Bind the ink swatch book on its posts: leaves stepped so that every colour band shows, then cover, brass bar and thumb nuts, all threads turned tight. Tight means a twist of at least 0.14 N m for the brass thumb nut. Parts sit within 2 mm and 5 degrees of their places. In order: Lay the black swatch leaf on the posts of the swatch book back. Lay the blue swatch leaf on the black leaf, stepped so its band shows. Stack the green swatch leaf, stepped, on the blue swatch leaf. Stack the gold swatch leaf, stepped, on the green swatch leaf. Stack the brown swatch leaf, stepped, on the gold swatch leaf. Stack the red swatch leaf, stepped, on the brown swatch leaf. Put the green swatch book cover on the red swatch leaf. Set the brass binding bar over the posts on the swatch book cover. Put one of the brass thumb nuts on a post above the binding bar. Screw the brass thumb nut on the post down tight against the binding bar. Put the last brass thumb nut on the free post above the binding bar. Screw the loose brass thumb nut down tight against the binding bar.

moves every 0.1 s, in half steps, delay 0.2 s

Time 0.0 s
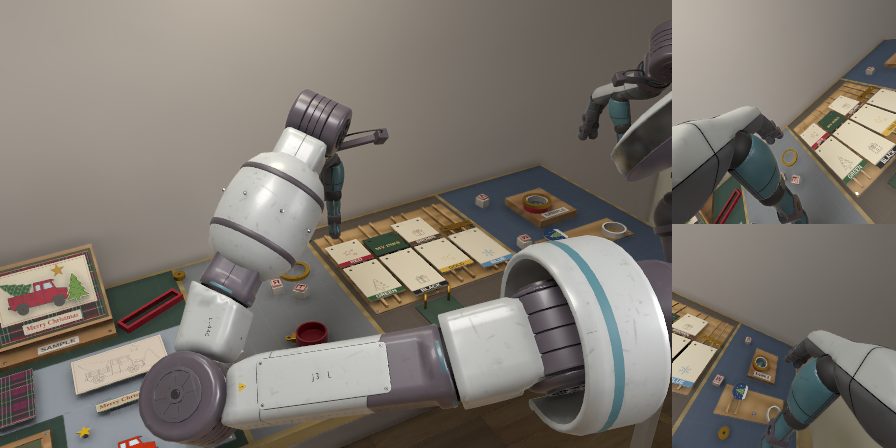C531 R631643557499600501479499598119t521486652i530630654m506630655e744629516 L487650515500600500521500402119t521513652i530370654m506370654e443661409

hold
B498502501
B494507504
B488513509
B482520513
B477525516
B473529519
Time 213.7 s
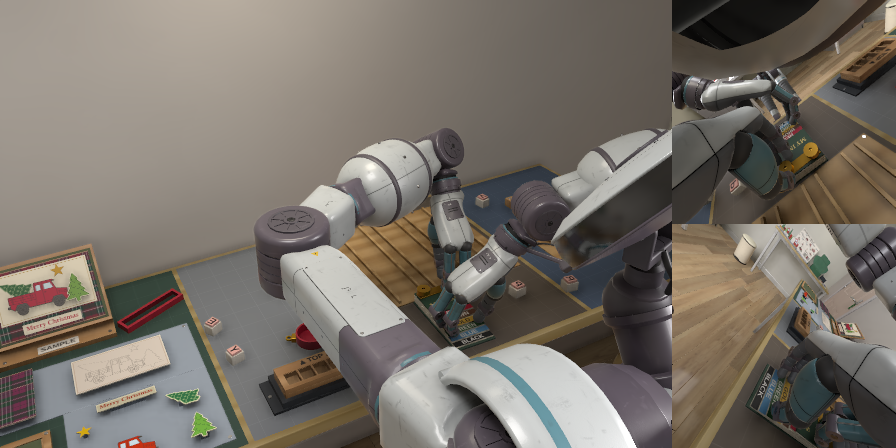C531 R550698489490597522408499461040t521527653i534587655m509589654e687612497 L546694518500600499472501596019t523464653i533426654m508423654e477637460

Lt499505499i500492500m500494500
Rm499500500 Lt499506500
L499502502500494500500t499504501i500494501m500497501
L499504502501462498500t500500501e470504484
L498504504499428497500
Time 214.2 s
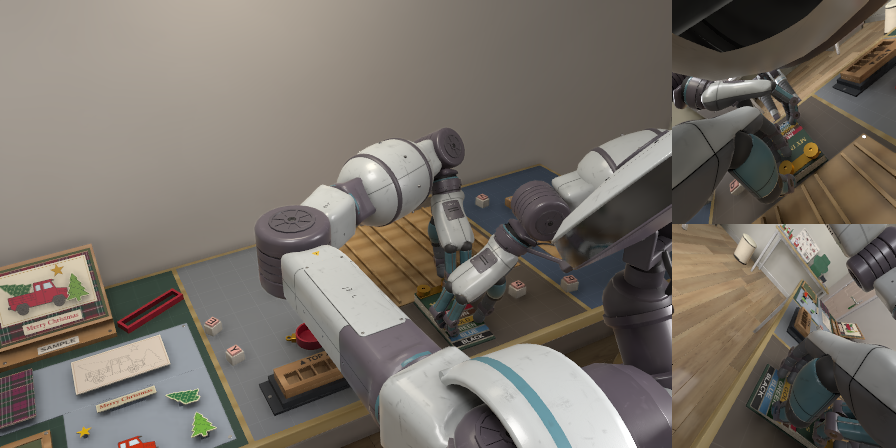C531 R550698489490597522408499461040t521528653i533588655m509588654e687612497 L546694518500600499471501596031t522469653i533418654m508417654e477636460

L497502503499412497500e430510457
Rt501496501i501504500 L497502501499410497500
L497500501501410498500e419498441
L497502501502410496500
L497500501502408496500e422484431
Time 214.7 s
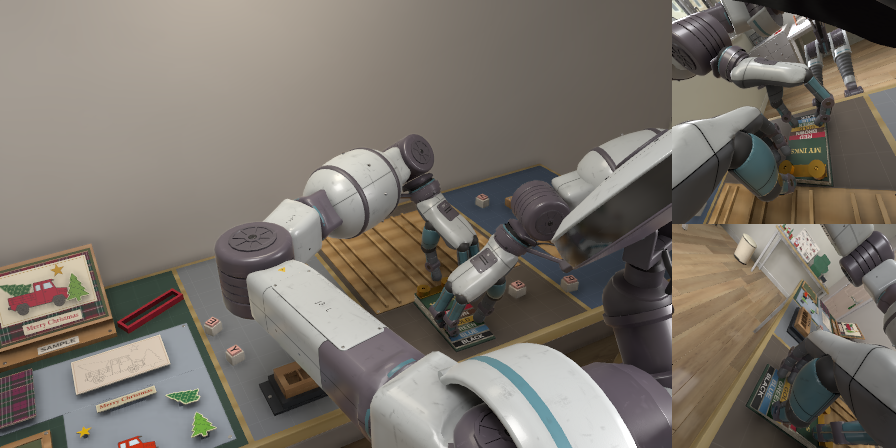C531 R550698489490597522408499461040t521528653i533588655m509588654e687612497 L546694518500600499417501556032t522468653i533416655m508416655e463638451

L497504501502408496500
L499502502502414496500e444460441
L499506502502420496500
Rt501495500i501504501 L499502502502444496500
hold
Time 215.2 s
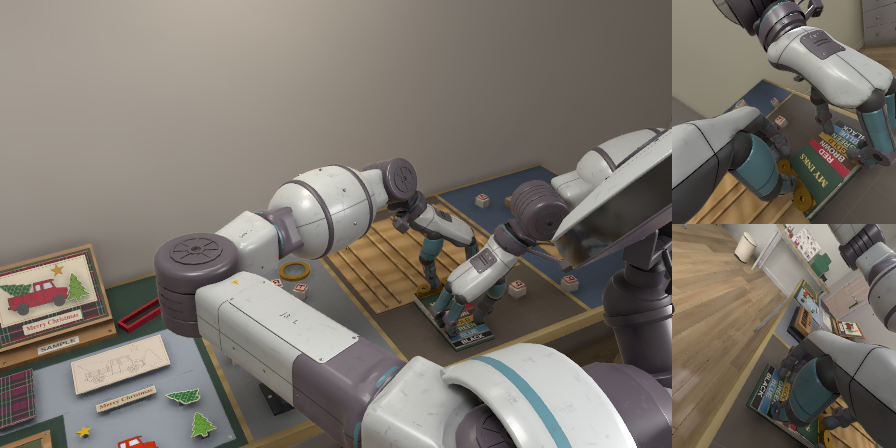C531 R550698489490597522408500461040t521528653i534588654m509588654e686612497 L546695518501600500402501478032t522468653i533416655m508416655e445632435

hold
Lt500498500i500501500m501501500
Rm501501500 Lt500495500i500505500m501505500
L499502502500498500500t500494500i500508500m500506500
Lt500495500i500506500m500506500
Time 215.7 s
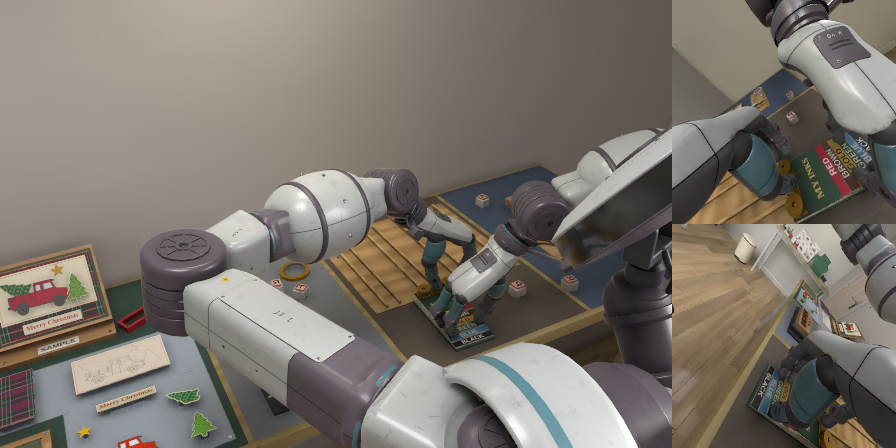C531 R550698489490597522408499461041t521527653i534588654m509588654e686612497 L546695518502600501408502462030t522467653i533416655m509417655e442628431

Ri501504502 L499502502500500500500t500495500i500506500m500506500
Rt501496501m499500500 Lt500498499i500501499m500502499
Lt500492498i500503499m500504498
Rt500498501 Lt501486496i499505498m499507497
Lt501484495i499506498m499508496
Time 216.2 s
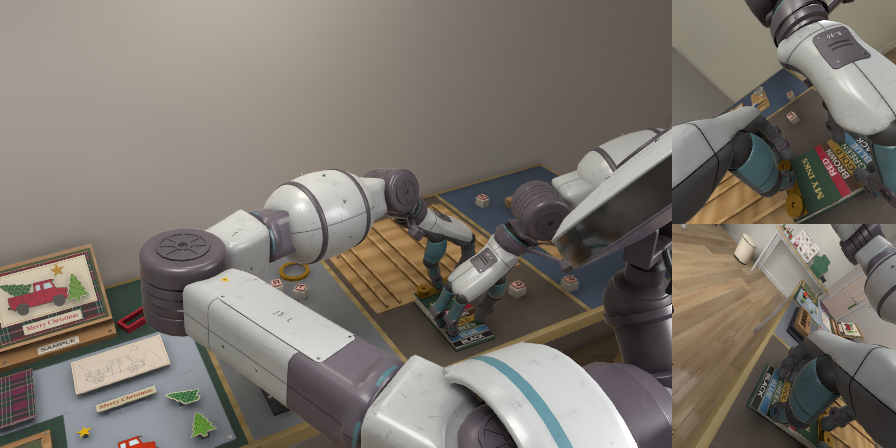C531 R550697489490597522408499461042t522526653i534588655m509589654e687612497 L546694518502600501408502461019t522463654i533425654m509422655e442628431

Rt500499501 L498504504500524500500t501484495i499506498m499509496
L498504504500554500500t501488497i500504499m500508497e523538531
Rt500499500i501505500 L500504504499576502500t500489497
L500504504499586502500t499488497e555536558
Rt500499500 L501506503497590501500t499486496i499505499m500509497
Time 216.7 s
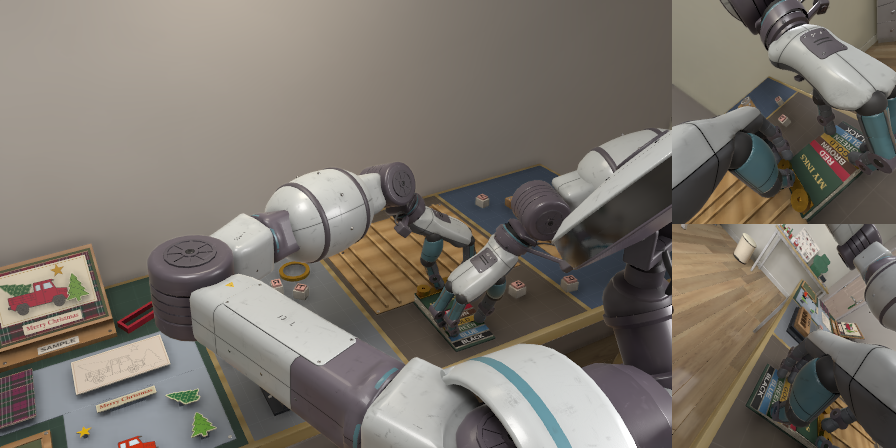C531 R550697489490597522408499461042t522526654i534588655m509589654e687612497 L545695518502600501401502486015t523460653i534427654m509422654e444632433

Rt499500500 L503506503497590501500t499485496e576516568
L503504503497590501500
L503504503499592502500t499484495i499505498m499508497e583498563
L503504503499592502500
Rt499501500 L503504503498592504500e580488550
